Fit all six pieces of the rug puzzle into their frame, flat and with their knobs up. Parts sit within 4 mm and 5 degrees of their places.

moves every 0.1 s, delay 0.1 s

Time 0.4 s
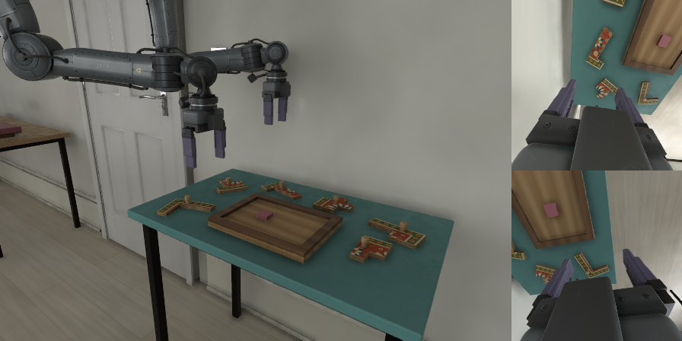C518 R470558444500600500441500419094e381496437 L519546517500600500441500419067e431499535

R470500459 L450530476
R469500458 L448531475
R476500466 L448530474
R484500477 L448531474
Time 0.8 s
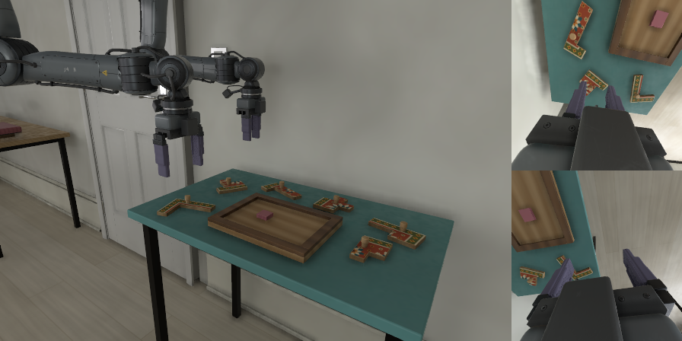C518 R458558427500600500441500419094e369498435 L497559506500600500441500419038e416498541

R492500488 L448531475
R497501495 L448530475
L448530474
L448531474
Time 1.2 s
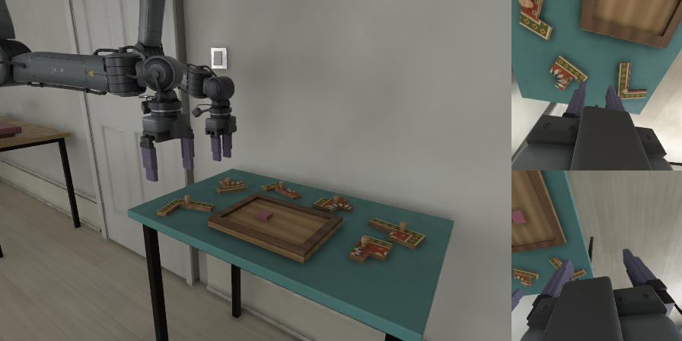C518 R454559422500600500441500419094e365499434 L473573495500600500441501419038e408495552

L451534476
L455537478
L466533483
L480525490
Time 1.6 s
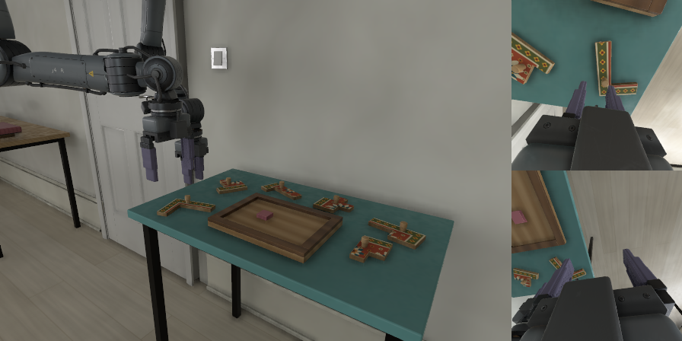C518 R454559422500600500441500419094e365499434 L452589485500600500441501419038e408494554

L492515495
hold
hold
hold
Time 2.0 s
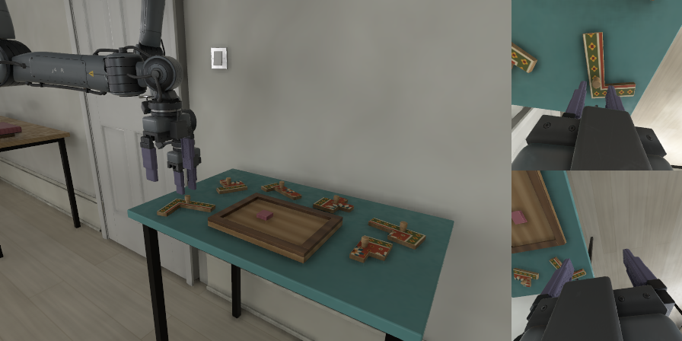C518 R454558422500600500441500419094e365499434 L449594484500600500441500419038e408495551

L500501500
L501504500
L501508500
L501513500
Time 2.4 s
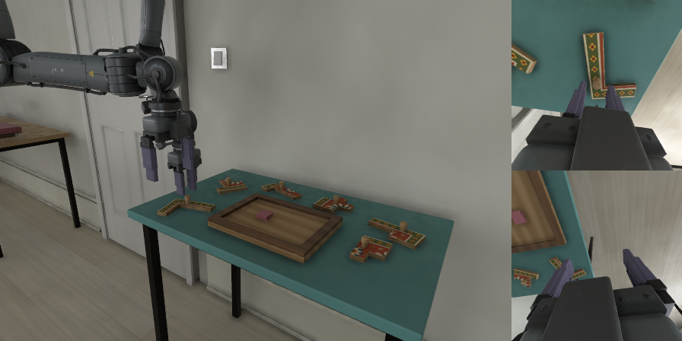C518 R454559422500600500441500419094e365499434 L449595484500600500441500419038e408495550

L500516499
L501515499
L500511500
L500506501
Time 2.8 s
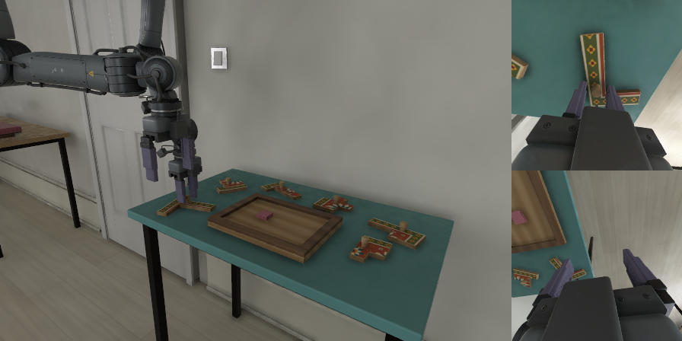C518 R454558422500600500441500419094e365499434 L449602483500600500441500419038e409496547

hold
hold
L500500499500500500462
hold
hold
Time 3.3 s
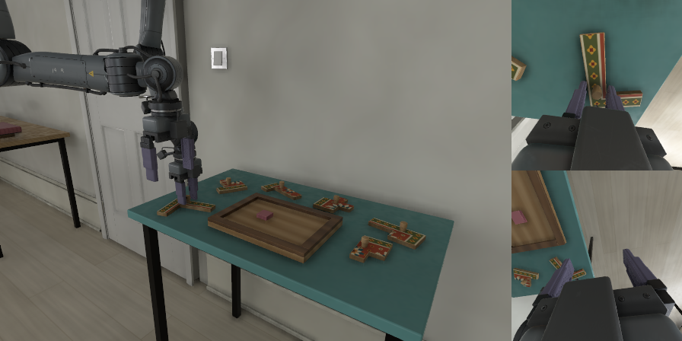C518 R454559422500600500441500419094e365499434 L449603484500600500441500419038e410496546

hold
hold
hold
hold
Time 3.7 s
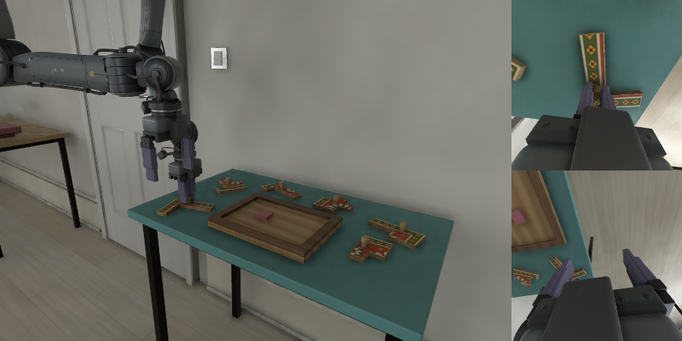C518 R454559422500600500441500419094e365499434 L449603483500600500441500419017e410496546

hold
L500492500
L500482500
L500469501
L500461501
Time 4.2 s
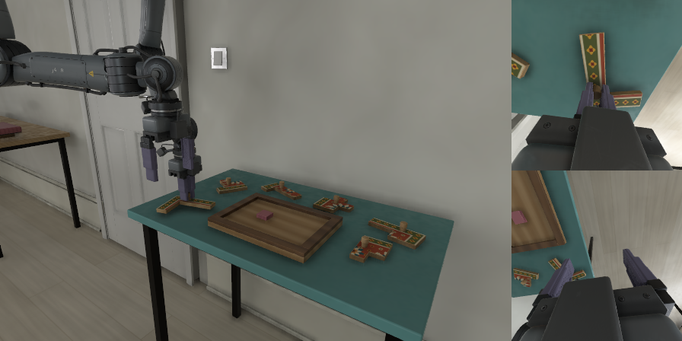C518 R454558422500600500441500419094e365499434 L449599483500600500441500419016e409496548

L500466501
L500477500
L500489499
L500497500
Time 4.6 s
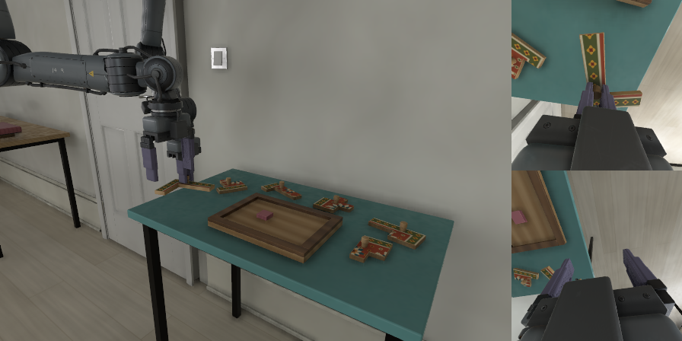C518 R455559422500600500441500419094e365499434 L449585484500600500441500419016e408494555

hold
hold
hold
B499501495
B498504487
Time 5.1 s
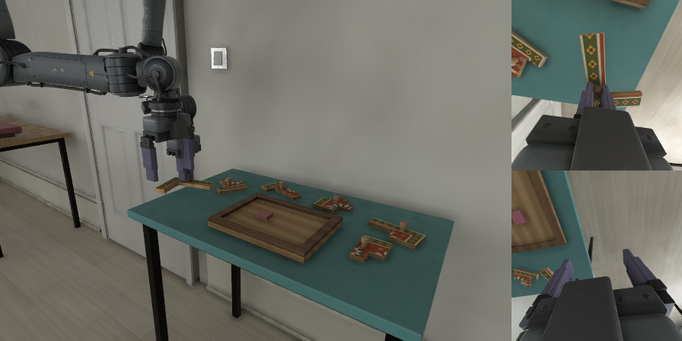C518 R454558422500600500441500419094e365499434 L449584483500600500441500419016e408494555

R500500501 B496507477
B495510468
B493512460
B492514452
